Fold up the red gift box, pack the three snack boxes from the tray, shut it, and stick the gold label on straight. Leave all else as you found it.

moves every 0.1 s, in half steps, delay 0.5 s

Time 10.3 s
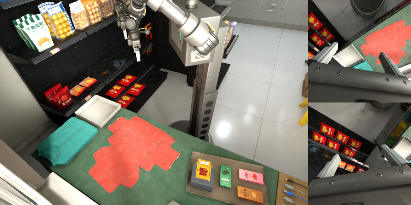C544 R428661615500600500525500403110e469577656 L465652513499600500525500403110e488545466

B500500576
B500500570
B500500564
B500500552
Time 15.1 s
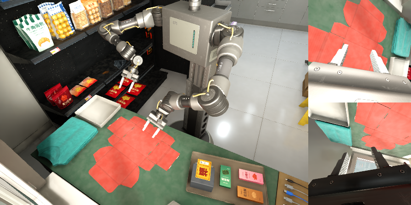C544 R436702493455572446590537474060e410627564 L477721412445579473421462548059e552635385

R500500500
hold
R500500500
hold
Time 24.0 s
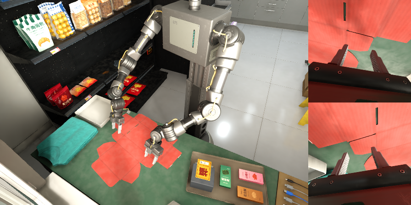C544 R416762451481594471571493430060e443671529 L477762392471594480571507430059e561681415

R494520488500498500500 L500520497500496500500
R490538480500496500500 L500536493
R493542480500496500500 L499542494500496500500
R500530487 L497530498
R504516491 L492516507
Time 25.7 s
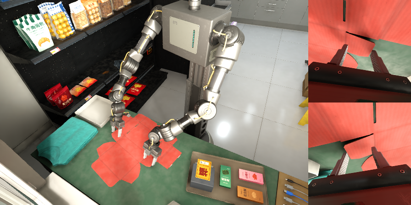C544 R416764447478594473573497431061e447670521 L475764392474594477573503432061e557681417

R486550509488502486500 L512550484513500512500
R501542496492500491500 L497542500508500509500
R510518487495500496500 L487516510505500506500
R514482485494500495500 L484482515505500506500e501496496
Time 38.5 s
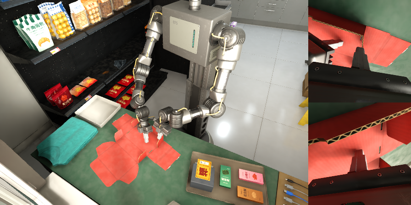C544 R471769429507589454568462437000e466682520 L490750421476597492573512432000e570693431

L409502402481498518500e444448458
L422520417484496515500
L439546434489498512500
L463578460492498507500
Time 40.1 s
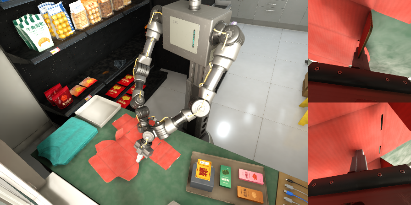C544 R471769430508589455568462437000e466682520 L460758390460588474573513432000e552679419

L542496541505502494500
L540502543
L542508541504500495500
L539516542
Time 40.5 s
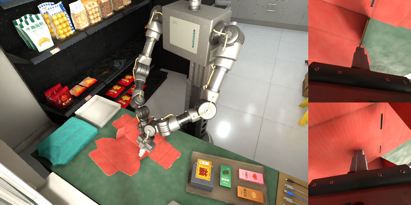C544 R471769430508589455568462437000e466682520 L465751395463590477573513432000e558681417

L537522538502500497500
L534528535
R496510502 L530530530
R492486511504498505500 L520526520e517504500
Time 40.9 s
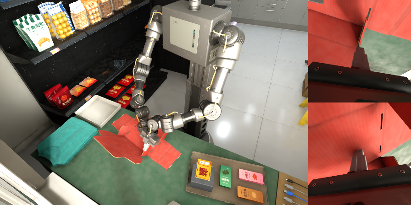C544 R471769430508589455568462437000e466682520 L472748403465591479572513432000e565685419

R486456522504492511500
R480440540507484518500
R481438548509476522500
R481448558512472524500
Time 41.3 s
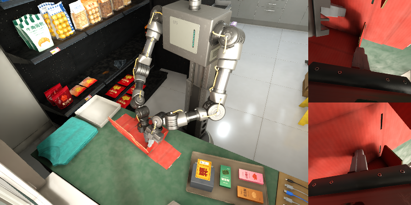C544 R471769430508589455568462437000e466682520 L479751410465592480572513432000e572688422

R482454557512470524500e454484528
R486468542510478517500
hold
R498498506503496502500
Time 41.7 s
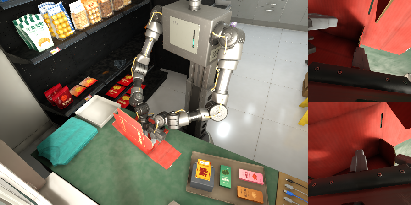C544 R469760436503591458576471442000e459683527 L480753412466592480572512432000e573688421

hold
hold
hold
hold
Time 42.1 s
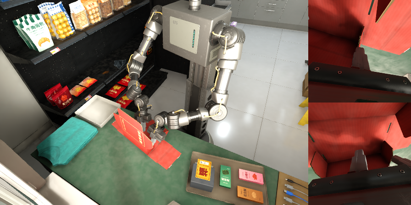C544 R466753444498593464586483452000e453681532 L480753412466592480572512432000e572688421

R500502497
hold
hold
hold
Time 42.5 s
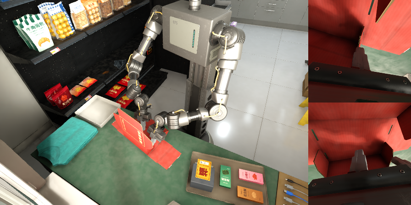C544 R466753444498593464587484453000e453680531 L480753412466592480572512432000e572688421

R490486517506470509530
R481470536512440521500
R473458550514420531500
R473460552518416533500
R471464558518414533500
R469470564519414532500
R465480576519416532500e447456520
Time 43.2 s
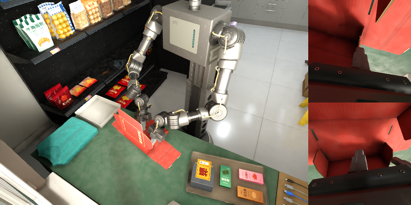C544 R466752445498594466592488462000e449678531 L480753412466592480572513432000e572688421

R463488582519418532500 L501506498
R467500578517428528500
R472510564513440522500
R480526537508464513500
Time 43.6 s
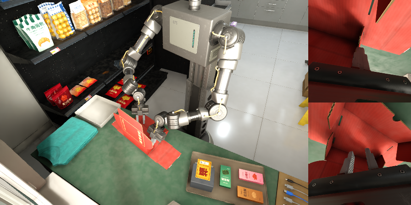C544 R461744456494596473599510514030e440670532 L480753412466592480572513432000e572688421

R488536513504484505500
R492530497502496501500
R490516490503500500500
R476512475506500495500
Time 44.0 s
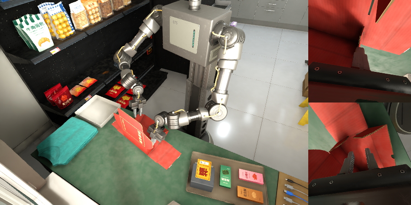C544 R454743471487597479573523564030e432665538 L481753412466592480572512432000e573688421

R462516461510500490500
R454524451512500487500
R454530451512500487500
R459538454510500490500
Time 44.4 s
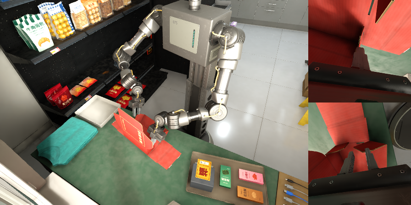C544 R452747472486597480567524570029e432665540 L481753412466592480572512432000e573688421

R466542462508500493500
R480532477505500496500 L501498498
L501492498
L500484500
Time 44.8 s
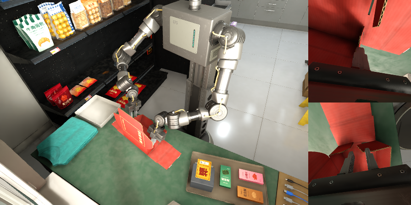C544 R444749465493599487568514572030e434662530 L481753412466592480572512432000e573688421

L504484505500500497500
R497512500 L523496530496502485500
L546510552493502472500
L540512547494502475500
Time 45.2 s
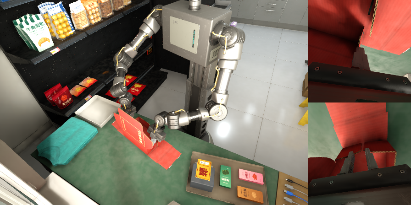C544 R440754460496600491568509573029e438661522 L481752412466592480572512432000e573688422

L519508522
hold
R498512499 L498504499501498498500
hold
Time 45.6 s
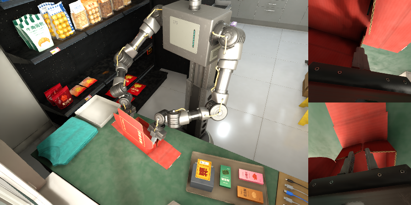C544 R440754460496599491568509573029e437661523 L485751417473594479573505431000e572691426

hold
hold
hold
L497502498
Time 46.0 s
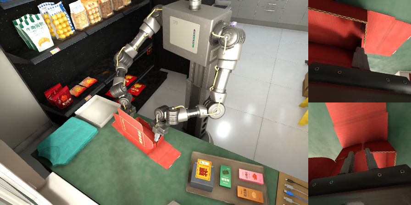C544 R440754460496599491568510573029e437661523 L488751419478595477573500431000e572692428

L495504496
L494504495
hold
hold
hold
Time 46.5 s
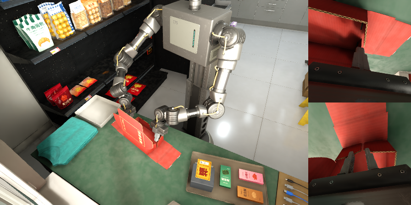C544 R440754460496599491568510573029e437661522 L488751420479595477573500432000e572692429

L498502499500500500534
hold
hold
hold
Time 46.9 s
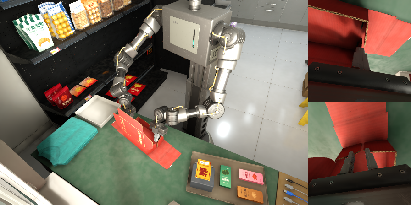C544 R440754460496599491568510573029e437661522 L487752419478595477573500432000e571692428

hold
hold
L497508498
L490536493501500498500
L484566488
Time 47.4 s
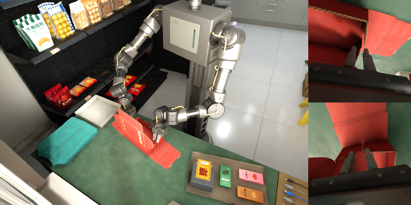C544 R440754460496599491568510573029e437661522 L487752419478595477573500432034e571692428

L482586487
L484580488500498500500
L490552493
hold
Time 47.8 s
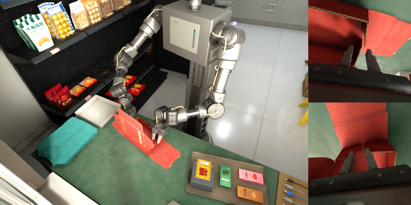C544 R440754460496599491568510573029e437661522 L487755419479595478573500432034e571691427

hold
hold
L498502499500500500466
hold
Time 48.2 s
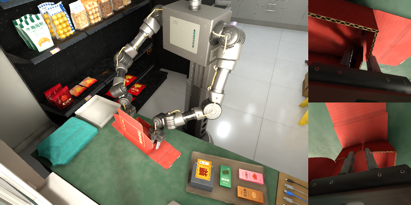C544 R440754460496599491568510573029e437661523 L484768417479595477574500432034e566689425

hold
hold
hold
hold
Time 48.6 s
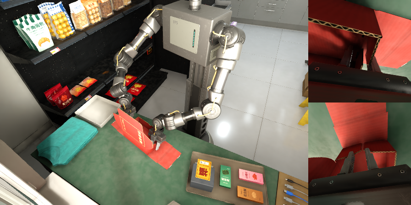C544 R440754460496599491568510573029e437661522 L484768417479595477574500432033e566689425

hold
R502496507497520490500 L497506500
R506470519490552480500 L497510500502500501500
R494452538483576470500 L498512499504500505500
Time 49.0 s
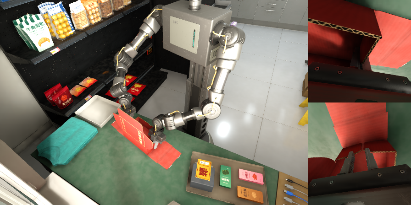C544 R440754460496599491568510573029e437661522 L484768417479595477574500432003e566689425

R471446548480586467500 L501514498507500508500e510498490
R452456557481588466500 L501514498510500510500
R444462555481588466500 L501514498510500510500
R438468556480586467500e481506628 L501514498512500511500
R434476558480584467500 L501514498510500513500
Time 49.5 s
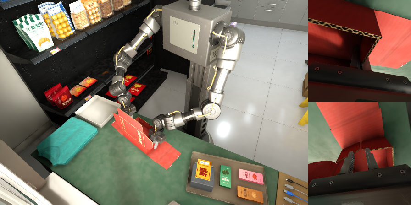C544 R441749463503599485585506552030e434663531 L484768417478595478574501432003e566689425

R427490560480580470500 L501514498510500513500
R419504562482576471500 L501514498509500512500
R413518560483570472500 L501514498510500510500
R410528557484564475500 L501514498512500511500
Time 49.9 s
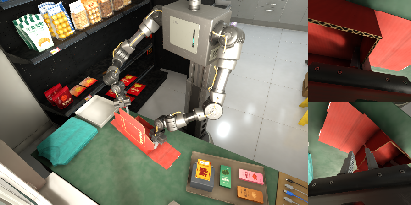C544 R431741474510594469599489499030e429665555 L484768417473595483573509433003e569688423

R427540538487550480500 L501514498510500510500
R454550508493532490500
R485556476496514495500
R501560458
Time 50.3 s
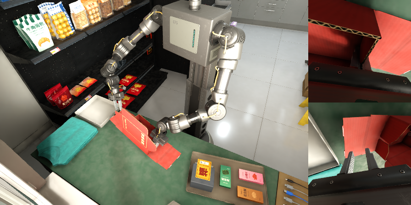C544 R417741485508588453584468455030e430666575 L485768417467594489572518433003e573689422

R507542460500502500500 L500514500502500501500
R512518471
R513484482 L500514500500500500500
R516462485 L500514500498500499500
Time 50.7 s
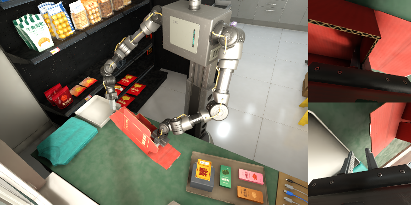C544 R407749489504584446567458439030e433670576 L485768417463592492571523434003e575689422

R522452481503498502500 L500514500495500494500
R529456472507498508500 L499514502488500486500
R538468463510500510500 L498514503483500480500
R541478458510500510500e500502477 L498514503483500480500
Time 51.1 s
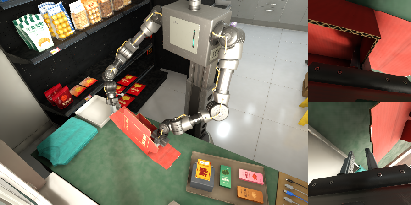C544 R409753483503584446566458438030e435673571 L485768417462592493571524434003e575689422

R544486455508500509500 L498514503484500481500
R545490454508498509500 L499514502486500482500
R536496465 L500516503491500486500
R521500478
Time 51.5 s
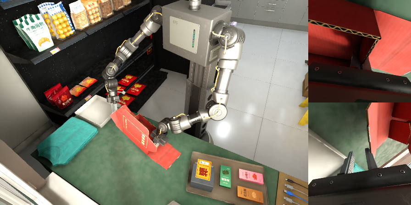C544 R414745479500586449568463437030e434672572 L484768417468594486573515433003e572689423

R506502492502500501500
hold
hold
hold
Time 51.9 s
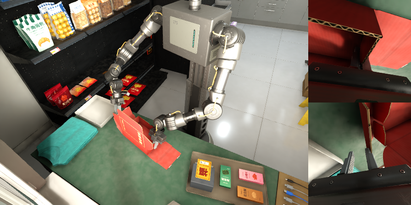C544 R422743472495588453570470435030e435673565 L484768417478595477574500432003e566688424

R498502499500500500530 L503514500
hold
hold
hold
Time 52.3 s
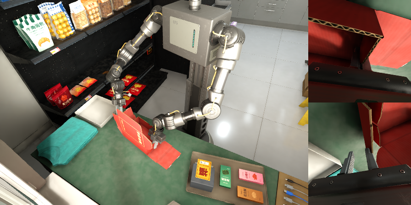C544 R423743471495588454570470435030e435674565 L484768417478595477574500432003e566688424

hold
R500502497
R505500494502500501500
R526496479510500507500
R547492460515500514500
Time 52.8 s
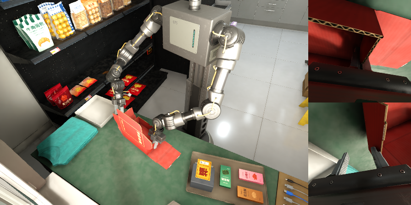C544 R422743471494588454570470435060e435674565 L484768417478595477574500432003e566688424

R559492442515500516500
R555502436512500511500
R551522438
R548544446
R544560455499500502500e532518461
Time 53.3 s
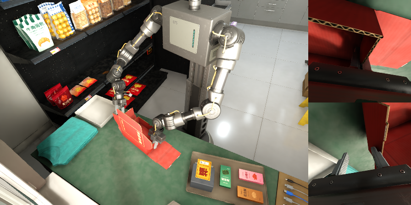C544 R428742467490590458571478434060e436674560 L484768417479595477574500432003e566688424

R538568463498500503500
R512572487500500510500
R491576508504502515500
R475574516509502524500
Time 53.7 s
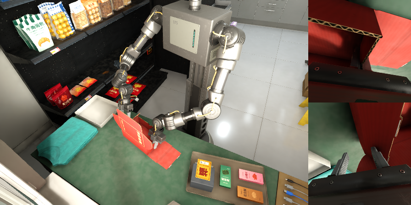C544 R436745457486592462572483433059e442678548 L484768417479595477574500432003e566688424

R479566512511502528500
R486544505509500522500
R492520501504500511500
hold
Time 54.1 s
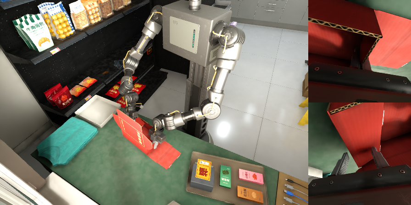C544 R440757454481591462573487432060e446680544 L484768417479595477574500432003e566688424

hold
R497502500500500500460
R497502500500500500460
R497502500500500500460
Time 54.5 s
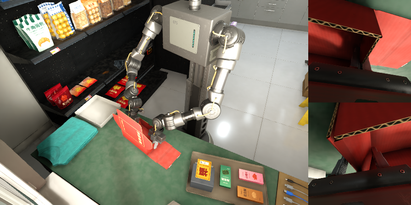C544 R438766455469589467573500432060e449682541 L484768417479595477574500432003e566688425

R494502501502500501460
R491502506502502501471
hold
L504512498
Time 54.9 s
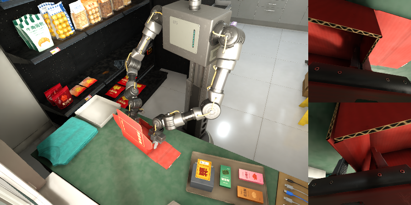C544 R438766455470589466573499432043e449682541 L484768417479595477574500432003e566688425

L504506498
R498504499 L504502498
hold
hold
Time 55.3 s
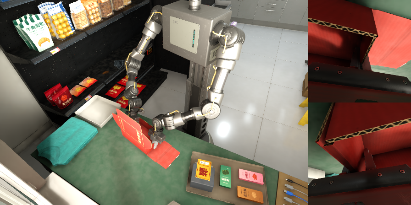C544 R437766455470589465573498432017e449682542 L484768417479595477573500432003e565688425

hold
R501504498500500500497
R501510498
R500514497
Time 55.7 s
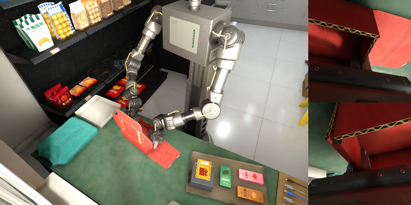C544 R437766455469589467573500432009e449682542 L484768417479595477574500432003e566688425

R500524497500500500509
R497532498
R497532498
R497534498
hold
